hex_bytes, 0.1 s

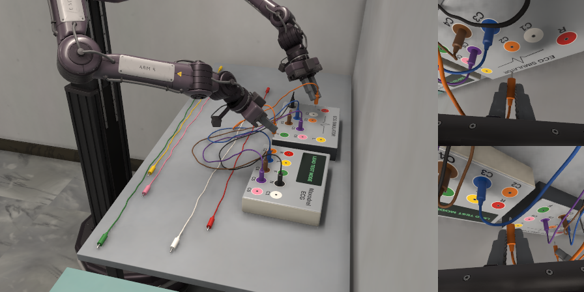R 149 614 1065, 69 69 19, -29 3 96, 12. L 311 613 1261, 36 72 -60, 86 0 52, 11. Base. Camera 751, 0 54 84, 100 0 0

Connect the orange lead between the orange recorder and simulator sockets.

800800800800800800FFC800800800800800800FEF800800800
